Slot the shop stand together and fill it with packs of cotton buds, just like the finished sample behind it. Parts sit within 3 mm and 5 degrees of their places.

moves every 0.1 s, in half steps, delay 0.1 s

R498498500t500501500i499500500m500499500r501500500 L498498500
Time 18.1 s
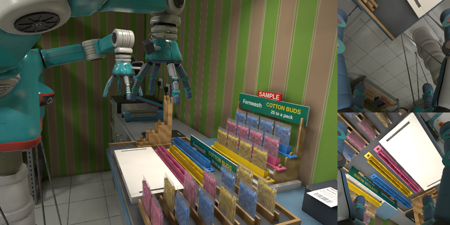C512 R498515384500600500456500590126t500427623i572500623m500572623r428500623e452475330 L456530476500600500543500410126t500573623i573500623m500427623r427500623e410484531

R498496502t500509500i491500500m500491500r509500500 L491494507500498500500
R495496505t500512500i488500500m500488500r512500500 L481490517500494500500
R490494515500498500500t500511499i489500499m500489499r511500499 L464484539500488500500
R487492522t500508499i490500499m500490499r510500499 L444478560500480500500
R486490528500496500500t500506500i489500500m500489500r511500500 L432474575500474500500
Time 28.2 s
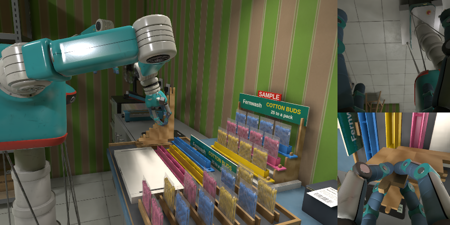C512 R498553462533594513413525543005t500491622i510500623m500510623r490500623e491484386 L421511542500600500590500456126t500573623i573500623m500427623r427500623e366476586

R508498392
R508498392
R506498392
R506498394
R508498394e438492400
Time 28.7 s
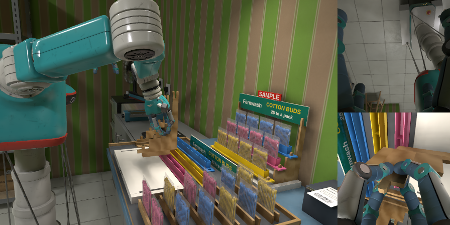C512 R501553432533593512413525543005t500491622i510500623m500510623r490500623e484483356 L421511542500600500590500456126t500573623i573500623m500427623r427500623e366476586

R508498392e429492406
R508496394e422496411
R508498394e417498419
R507500402
R504510430
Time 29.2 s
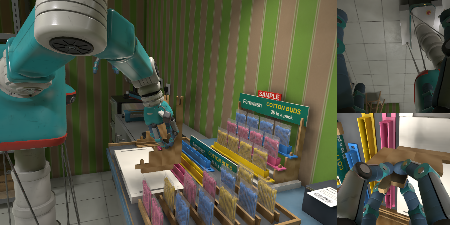C512 R503553403533594512413525543005t500491622i510500623m500510623r490500623e464482331 L421511542500600500590500456126t500573623i573500623m500427623r427500623e366476586

R504520460
R502516486
hold
R498498500
Rt500515491i477499484r522499485
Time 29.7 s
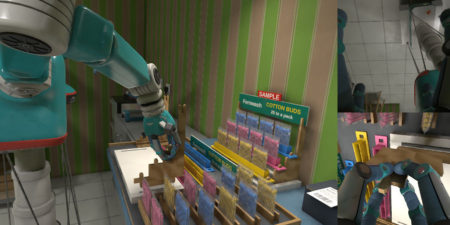C512 R504557393533594512413525543005t500491622i510500623m500510623r490500623e456482325 L421511542500600500590500456126t500573623i573500623m500427623r427500623e366476586

hold
R500502498
R499506496502498502500i477499484r522499485
R499506494i477499484r522499485
R499506496i477499484r522499485
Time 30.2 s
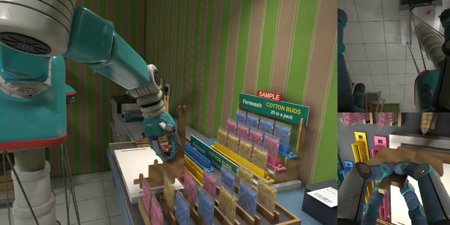C512 R504558392532594513413524542005t500491622i510500623m500510623r490500623e456482325 L421511542500600500590500456126t500573623i573500623m500427623r427500623e366476586

R498508498502500500500i477499484r522499485
R498508500i477499484r522499485
R500506500i477499484r522499485
R500508500i477499484r522499485
R498508500i477499484r522498485
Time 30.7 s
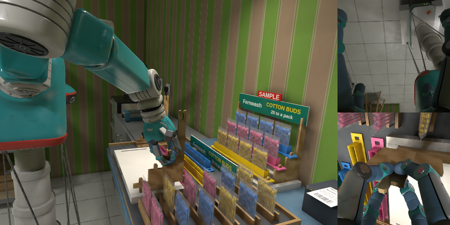C512 R504561392532594513413524542005t500491622i510500623m500510623r490500623e457483325 L421511542500600500590500456126t500573623i573500623m500427623r427500623e366476586

R498508500i477498484r522498485
R498506500i477498484r522498485
R498504500i477498484r522498485
R498502500i477498484r522498485
Ri477498484r522498485
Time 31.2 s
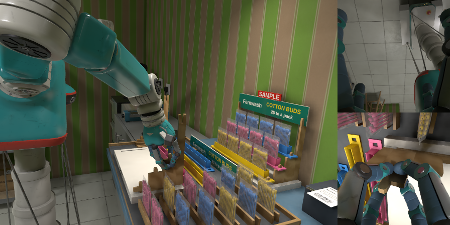C512 R504563392532594513413524542005t500491622i510500623m500510623r490500623e458483325 L421511542500600500590500456126t500573623i573500623m500427623r427500623e366476586

Ri477498484r522498485
Ri477498484r522498485
Rt500508495i487499492m500487492r513499492
R500500500t500501499i499500499m500499499r501500499
R500502498t500499500i501500500m500501500r499500500
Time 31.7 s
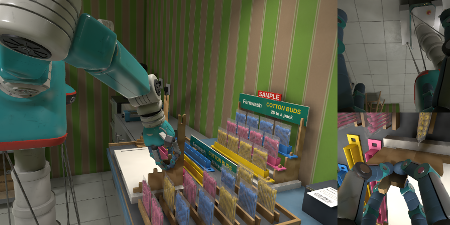C512 R504563392532594513413524542006t500490622i510500623m500510623r490500623e458484325 L421511542500600500590500456126t500573623i573500623m500427623r427500623e366476586

Rt500498500i502500500m500502500r498500500
Rt500497500i503500500m500503500r497500500
R498500500t500493500i508500500m500507500r493500500
Rt500483500i517500499m500517499r483500499
R500496500t500483500i518500499m500518499r482500499
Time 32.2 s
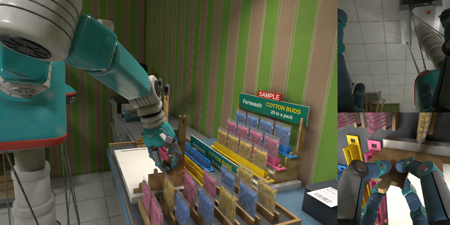C512 R504564391532594513413524543015t500486623i514500623m500514623r486500623e458484325 L421511542500600500590500456126t500573623i573500623m500427623r427500623e366476586

R500486500t500489500i512500500m500513500r487500500
R500468500
R498446500
R500426498
R500414498
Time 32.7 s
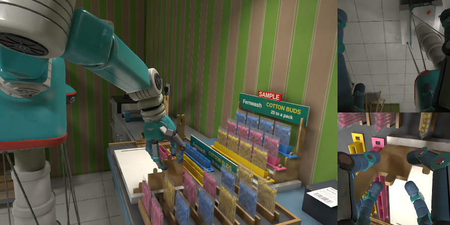C512 R504558392532594513413524543048t500470623i530500623m500531623r469500623e455482324 L421511542500600500590500456126t500573623i573500623m500427623r427500623e366476586

R500408500
R500408500
R500410500498500500500
R500410502
R496412512
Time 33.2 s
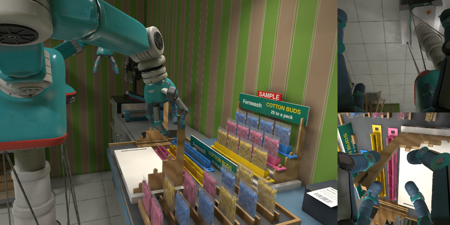C512 R504534392532594513413524542048t500470623i530500623m500531623r469500623e450479322 L421511542500600500590500456126t500573623i573500623m500427623r427500623e366476586

R489426531
R479456560
R469490582e558482547
R466518594e564478558
R465532596
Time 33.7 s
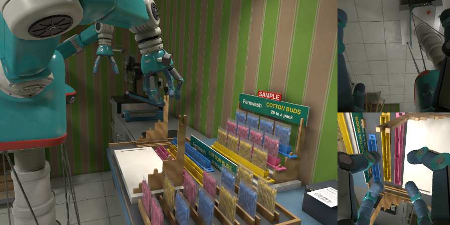C512 R499520406532594513413524542048t500470623i530500623m500531623r469500623e462474332 L421511542500600500590500456126t500573623i573500623m500427623r427500623e366476586

R466538592
R464538592500500500500
R466536594
R470536595e557494606
R478538594
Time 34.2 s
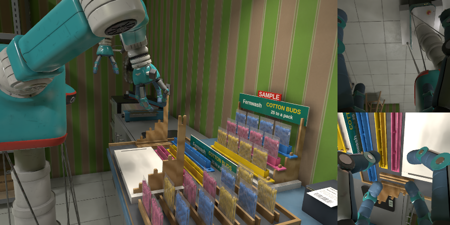C512 R490531433532594513413524542048t500470623i530500623m500531623r469500623e480472357 L421511542500600500590500456126t500573623i573500623m500427623r427500623e366476586

R484536595500502498500
R491538598
R497536599
R499536599
R501536599e509522604
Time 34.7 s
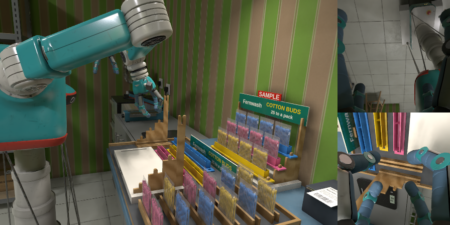C512 R487541460533594512413525543048t500470623i530500623m500531623r469500623e489477388 L421511542500600500590500456126t500573623i573500623m500427623r427500623e366476586

R503536600
R504536598
R502536595
R503530587500500498500
R502522565
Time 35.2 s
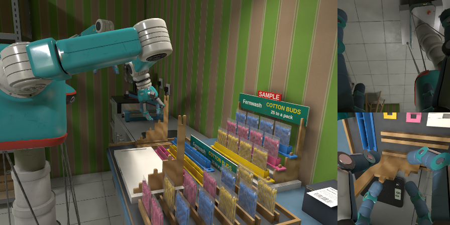C512 R488551484532594512413524543048t500470623i530500623m500531623r469500623e488484410 L421511542500600500590500456126t500573623i573500623m500427623r427500623e366476586

R500512538
R498504516
hold
hold
hold
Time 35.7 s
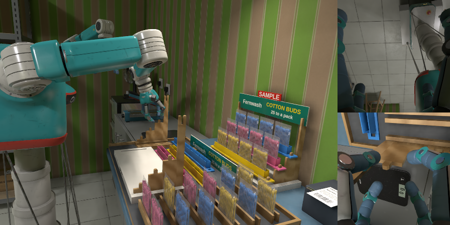C512 R489555494533594512413525543048t500470623i530500623m500531623r469500623e486488419 L421511542500600500590500456126t500573623i573500623m500427623r427500623e366476586

R504508499t500504500i495500500m500495500r505500500
R508522501500498500500
R510528503t500504500m500495500r505500500
R510528503t500504500i495500500m500495500r505500500
R508526501t500504500i495500500m500495500r505500500
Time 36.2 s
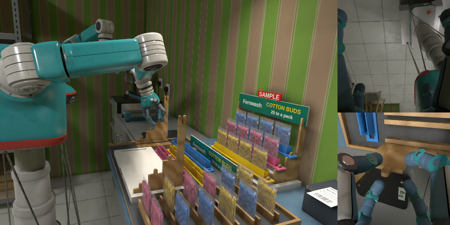C512 R491560495533594512413525543039t500474623i526500623m500526623r474500623e486492420 L421511542500600500590500456126t500573623i573500623m500427623r427500623e366476586

R506522501t500504500m500495500r505500500
R504510503t500504500i495500500m500495500r505500500
R500502500t500504500i495500500m500495500r505500500
Rt500504500i495500500m500495500r505500500
Rt500504500i495500500m500495500r505500500
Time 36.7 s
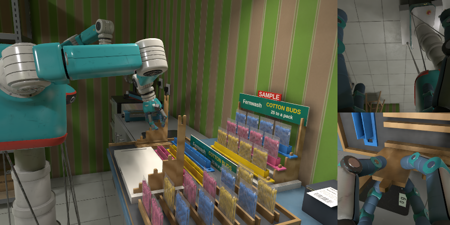C512 R492564495533594512413525543027t500480623i520500623m500520623r480500623e486494420 L421511542500600500590500456126t500573623i573500623m500427623r427500623e366476586

Rt500504500i495500500m500495500r505500500
Rt500504500i495500500m500495500r505500500
Rt500504500i495500500m500495500r505500500
Rt500504500i495500500m500494500r506500500
Rt500504500i494500500m500494500r506500500
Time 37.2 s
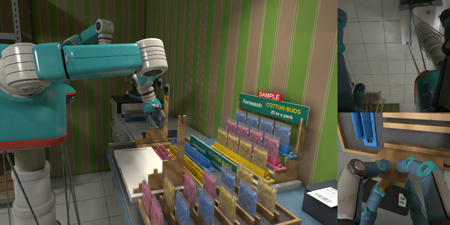C512 R492564495533594512413525543013t500486623i513500624m500513624r487500624e486494420 L421511542500600500590500456126t500573623i573500623m500427623r427500623e366476586

Ri500500499m500499499r501500499
Rt500506497i490500494m500490494r510500494
Rt500511493i481500488m500481488r519500488
R498494500t500516490i475500483m500475483r524500483
R498488500i476500484m500477484r523500484
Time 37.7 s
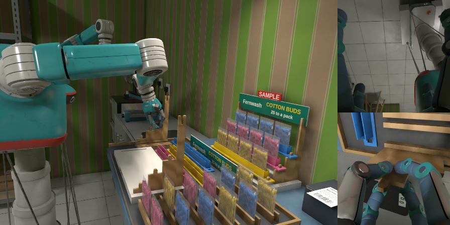C512 R492564495533594512413525543007t500489623i510500623m500510623r490500623e486494420 L421511542500600500590500456126t500573623i573500623m500427623r427500623e366476586

R498476500r522500485
R498464498t500513491
R494450489e500466486
R486444474e502456474
R474462446
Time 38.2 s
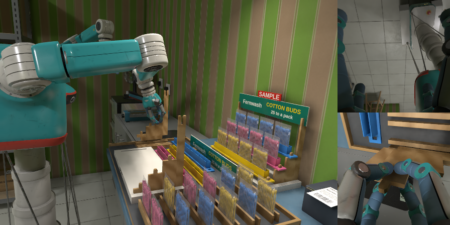C512 R492557494533594512413525543006t500490622i510500623m500509623r491500622e486489419 L421511542500600500590500456126t500573623i573500623m500427623r427500623e366476586

R463486422
R460498413
R459500411
R458500415
R461502421
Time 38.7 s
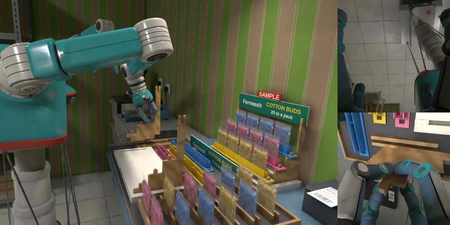C512 R483553475533593513413525543006t500490622i510500623m500509623r491500622e490483403 L421511542500600500590500456126t500573623i573500623m500427623r427500623e366476586

R474512447
R485522476
R495516491
hold
hold
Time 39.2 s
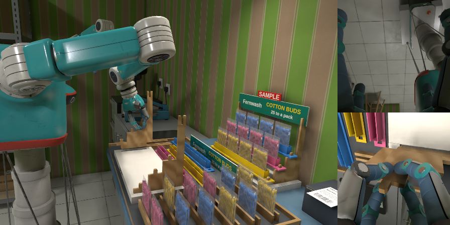C512 R477557463533593512413525543006t500490622i510500623m500509623r491500622e491484396 L421511542500600500590500456126t500573623i573500623m500427623r427500623e366476586

hold
hold
R500502502500500502500
R502506502499498504500
R502508502
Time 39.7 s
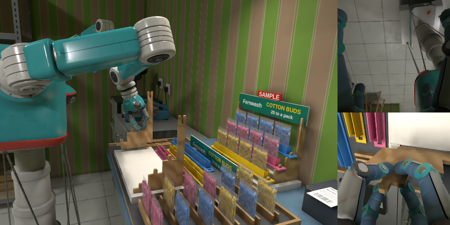C512 R477557463533594512413525543006t500490621i510500623m500509623r491500622e491484396 L421511542500600500590500456126t500573623i573500623m500427623r427500623e366476586

R500508500
R498508500e499500506
R498506500
R498506500
R498510500
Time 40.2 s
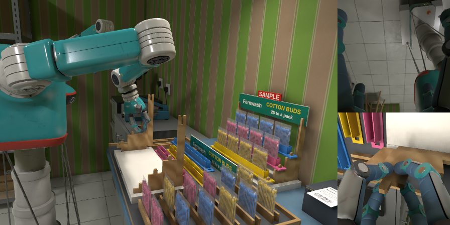C512 R478560464532594512412524542006t500490621i510500623m500509623r491500622e491485396 L421511542500600500590500456126t500573623i573500623m500427623r427500623e366476586

R500496498
R500496498
hold
hold
hold
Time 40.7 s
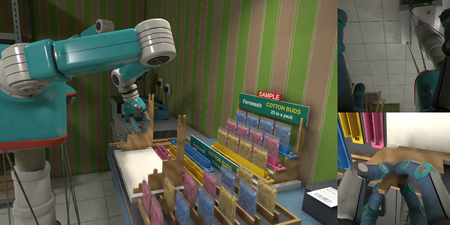C512 R478560464531594512412524542006t500490621i510500623m500509622r491500622e491485396 L421511542500600500590500456126t500573623i573500623m500427623r427500623e366476586

hold
R498492500
R498488500
R498488500
hold
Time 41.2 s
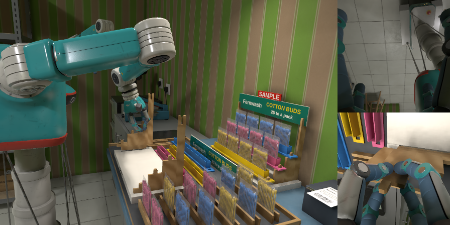C512 R478559464531594512412524542006t500490621i510500623m500509622r491500622e491484396 L421511542500600500590500456126t500573623i573500623m500427623r427500623e366476586

hold
hold
R500498500500498500500
R500500500
R498504500502498500500
R498506500t500512493m501478485
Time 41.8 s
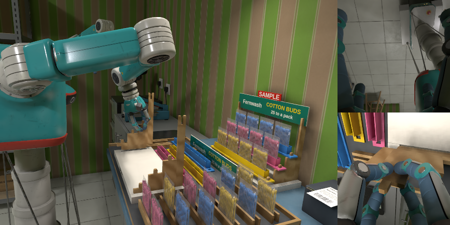C512 R478559464531594512412524541006t500490621i510500623m500509622r491500622e491484396 L421511542500600500590500456126t500573623i573500623m500427623r427500623e366476586

R498506498m501478485
R498506498m501478485
R498498500m501478485
Rm501478485
Rm501478485
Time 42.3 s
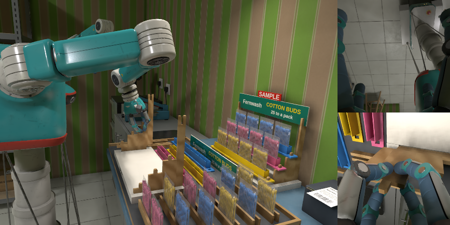C512 R478560464531594513412523541006t500490622i510500623m500509622r491500622e491485395 L421511542500600500590500456126t500573623i573500623m500427623r427500623e366476586

Rm501478485
Rm501478485
Rm501478485
R500496498m502478485
R500492498m502478485
R498488500m502478485
R498490500m502478485
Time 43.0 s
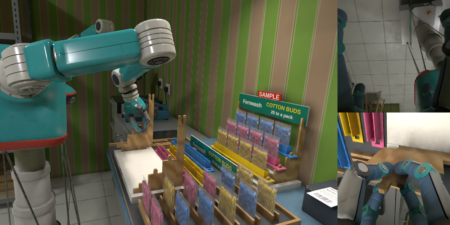C512 R478560464531594513412523541006t500490622i510500623m500509622r491500622e491485395 L421511542500600500590500456126t500573623i573500623m500427623r427500623e366476586

Rm502478485
Rm502478485
Rm502478485
Rm502478485
Rm502478485
Ri476500484m502478485
R498498498m502478485
Rm502478485
Rm502478485
Rm502478485
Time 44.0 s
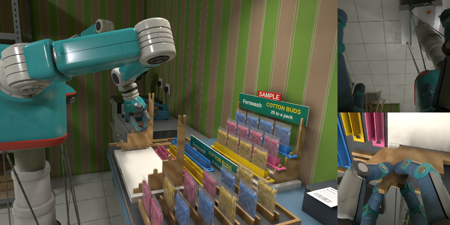C512 R478559463531594513412523541006t500490622i510500623m500509622r491500622e491485395 L421511542500600500590500456126t500573623i573500623m500427623r427500623e366476586

Rm502478485
R498498500500502498500m502478485
Rm502478485
R498500498498500498500m502478485
R498504498m502478485
R498508500m502478485
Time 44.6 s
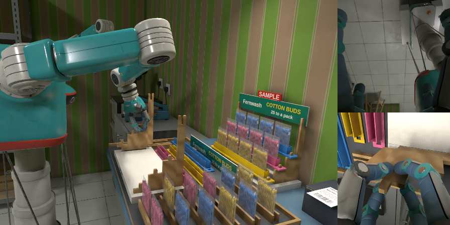C512 R478560463532594513412525541006t500490622i510500623m500509622r491500622e491485396 L421511542500600500590500456126t500573623i573500623m500427623r427500623e366476586

R498508500i476500483m502478485
R498498500m502478485
Rt501512493m502478485
Rm502478485
Rm502478485
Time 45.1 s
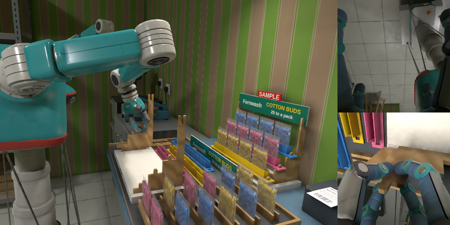C512 R477560463533594512412525541006t500490622i510500623m500509622r491500622e491485396 L421511542500600500590500456126t500573623i573500623m500427623r427500623e366476586

Rm502478485
R500498498m502478485
Rm502478485
R498492500m502478485
R498488500m502478485
R500488500m502478485
Rm503478485
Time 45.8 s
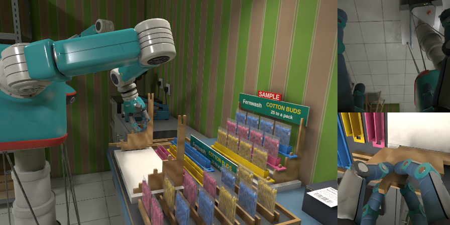C512 R478559463532594513412525541006t500490622i510500623m500509622r491500622e491485396 L421511542500600500590500456126t500573623i573500623m500427623r427500623e366476586

Rm503478485
Rt501512493m503478485
Rt501512493m503478485
R498498500t501512493m503478485
R498500500502500500500t501513493m503478485
R498504500t501513493m503478485
R498506500t501513493m503478485
R498508500m503478485
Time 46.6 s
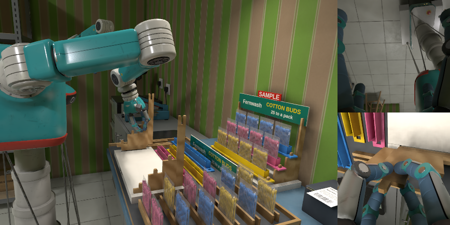C512 R478560463532594513412524541006t500490622i510500623m500509622r491500622e491485395 L421511542500600500590500456126t500573623i573500623m500427623r427500623e366476586

R498508500t501513492m503478485
R498508500t501513492m503478485
R498506500t501513492m503478485
R496508497t501513492m503478485
R498492500t501513492m503478485
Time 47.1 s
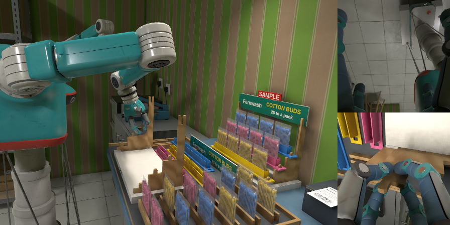C512 R478562464532594513412524541006t500490622i510500623m500509622r491500622e492487396 L421511542500600500590500456126t500573623i573500623m500427623r427500623e366476586

Rt501513492m503478485
Rt501513492m503478485
Rt501513492m503478485
Rt501513492m503478485
Rt501513492m503478485
R498492498t501513492m503478485r521501486
R498482498t501513492m503478485
R498480500t501513492m503478485
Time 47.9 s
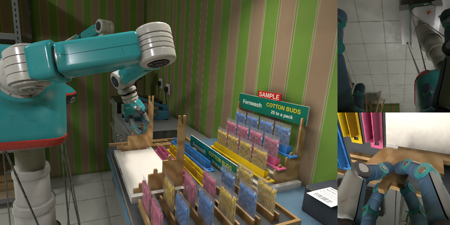C512 R478561463532594513412524541006t500490622i510500622m500509622r491500622e492486395 L421511542500600500590500456126t500573623i573500623m500427623r427500623e366476586

R498486500t501513492m503478485
Rt501513492m503478485
Rt501513492m503478485
Rt501513492m503478485
Rt501513492m503478485
R498500500500502498500t501513492m503478485r521501486
R500504500t501513492m503478485r521501486
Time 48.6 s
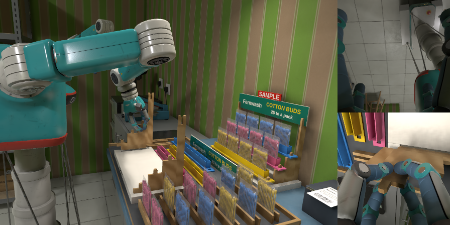C512 R477559464532594513412525541006t500490622i510500622m500509622r491500622e491485396 L421511542500600500590500456126t500573623i573500623m500427623r427500623e366476586

R498506500t501513492m503478485r521501486
R498506500t501513492m503478485r521501486
R498508498t501513492i476501483m503478485r521501486
R498508498t501513492i476501483m503478485r521501486
R498508500t501513492i476501483m503478485r521501486
